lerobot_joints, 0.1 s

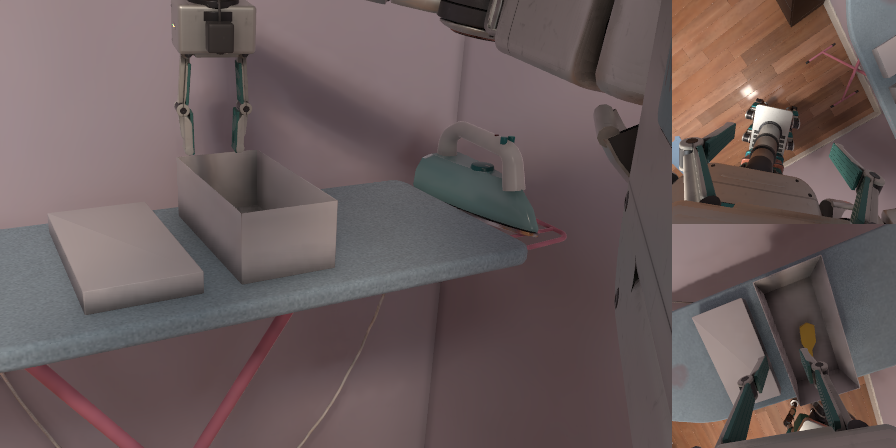R joints 96 61 -86 65 -135 119 -164, 600 -617 1040, 5 -6 -100, -80 -60 0, 54. L joints 132 4 -84 90 -89 119 -129, 340 -48 1271, 0 0 -100, 0 -100 0, 144. Torso joints 310. Camera 174 248 1281, 26 -90 -35, -96 -29 4
{"right_j1.pos": 96.1, "right_j2.pos": 61.2, "right_j3.pos": -86.0, "right_j4.pos": 65.2, "right_j5.pos": -135.4, "right_j6.pos": 118.9, "right_j7.pos": -163.6, "right_grip.pos": 38, "left_j1.pos": 132.2, "left_j2.pos": 4.2, "left_j3.pos": -84.1, "left_j4.pos": 90.4, "left_j5.pos": -88.6, "left_j6.pos": 119.5, "left_j7.pos": -129.3, "left_grip.pos": 100, "t1.pos": 310.5}

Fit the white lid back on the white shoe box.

{"right_j1.pos": 94.8, "right_j2.pos": 54.4, "right_j3.pos": -85.3, "right_j4.pos": 64.9, "right_j5.pos": -137.5, "right_j6.pos": 113.9, "right_j7.pos": -158.8, "right_grip.pos": 38, "left_j1.pos": 132.1, "left_j2.pos": 4.2, "left_j3.pos": -84.1, "left_j4.pos": 90.4, "left_j5.pos": -88.6, "left_j6.pos": 119.5, "left_j7.pos": -129.3, "left_grip.pos": 100, "t1.pos": 310.4}
